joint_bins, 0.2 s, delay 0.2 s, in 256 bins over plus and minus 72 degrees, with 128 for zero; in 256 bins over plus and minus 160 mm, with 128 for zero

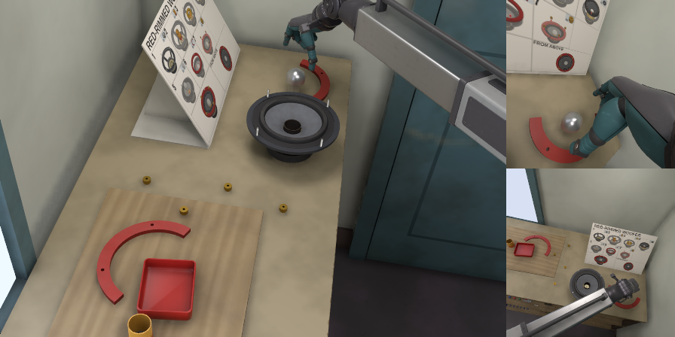R joints 39 85 293 3 -48 -4, 743 -542 117, 0 0 -100, 81 -59 0, 66, tips 15 -10 122, 16 103 119, 6 38 90, -9 32 78, -18 32 70. Torso joints 703. Base. Camera 383 818 1059, 23 -68 -70, -92 -37 7

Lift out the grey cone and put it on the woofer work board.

124 128 108 114 126 152 133 128 133 128 128 123 129 128 128 128 128 128 128 128 128 128 128 128 128 128
